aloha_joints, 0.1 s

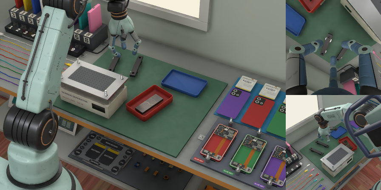R joints -8 26 84 -8 61 -88, 531 53 149, 1 -10 -99, -19 98 -10, 50, tips 0 -37 147, 27 15 147, -27 16 147. Torso joints 236. Base. Camera -679 -787 1222, 63 40 -66, 52 -85 -2
[-0.146, 0.461, 1.471, -0.146, 1.057, -1.541, 0.35, 0.000, -0.037, 0.147, 0.027, 0.015, 0.147, -0.027, 0.016, 0.147, 0.236, 0.000, 0.000, 0.000]

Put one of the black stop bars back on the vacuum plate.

[-0.127, 0.518, 1.413, -0.104, 1.050, -1.626, 0.28, 0.000, -0.028, 0.145, 0.020, 0.012, 0.144, -0.021, 0.012, 0.144, 0.236, 0.000, 0.000, 0.000]
